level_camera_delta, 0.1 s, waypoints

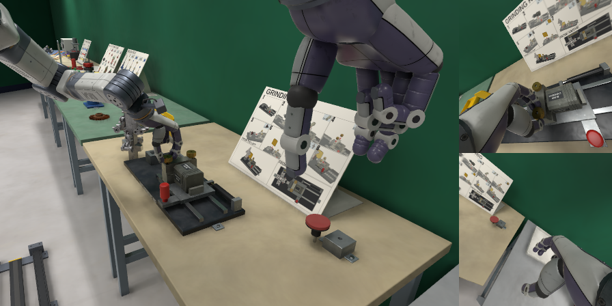R 96 100 252, 0 100 0, 87 0 49, 71, tips 15 4 124, 23 90 126, 6 90 125, -10 41 66, -22 39 59. L -160 345 798, 1 100 -1, -61 0 -79, 24, tips 14 -27 125, 24 -66 125, 6 -66 126, -10 -41 66, -22 -39 59. Base. Camera 466, 1 38 92, 100 -4 0

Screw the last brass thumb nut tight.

R499500499500500500501t500500500i500500500m500500500r500500500l500500500 L500500500501505501495t501496499i500501500m500502500r500500500l501500500 B500500500
